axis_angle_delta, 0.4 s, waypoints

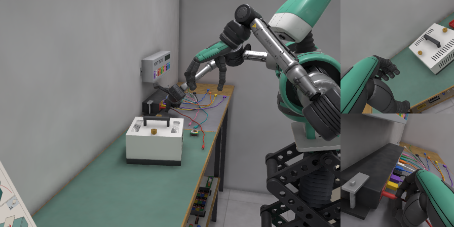R 651 -303 23, 40 -29 -87, -4 -95 30, 0, tips 15 39 105, 19 53 107, 6 45 64, -10 42 58, -22 41 52. L 373 331 308, 0 0 -100, -100 0 0, 61, tips 15 -9 125, 21 -85 126, 4 -85 125, -12 -86 122, -27 -87 110. Base. Camera 248 1326 538, 22 -93 -30, -97 -23 1

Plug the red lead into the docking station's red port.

right position: 0.0 0.0 0.4; rotation: -0.19 0.97 0.15 0.2; gripper: 1.2; thumb: 0.2 -1.0 0.3; index: -0.2 1.2 0.1; middle: 0.0 -0.1 0.8; ring: 0.0 -0.2 0.7; little: 0.1 -0.1 0.7
left position: 0.0 0.0 0.0; gripper: 6.1; thumb: 0.0 0.0 0.0; index: 0.0 0.1 0.0; middle: 0.0 0.0 0.0; ring: 0.0 0.0 0.0; little: 0.0 0.0 0.0
